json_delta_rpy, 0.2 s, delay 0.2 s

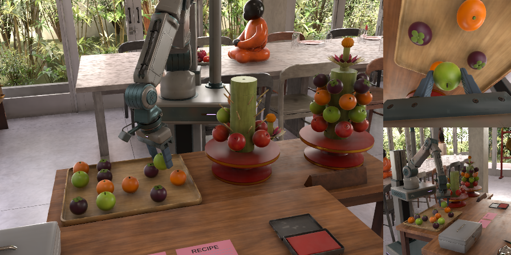R 525 2 94, -19 18 -97, -64 -77 -2, 51. Base. Camera 1507 182 590, -93 -8 -37, -8 100 -2

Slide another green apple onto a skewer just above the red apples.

{"arm": {"position": {"x": -11.0, "y": 30.5, "z": 27.7}, "rotation": {"roll": 5.1, "pitch": 5.3, "yaw": -2.2}, "grip": 0.42}}
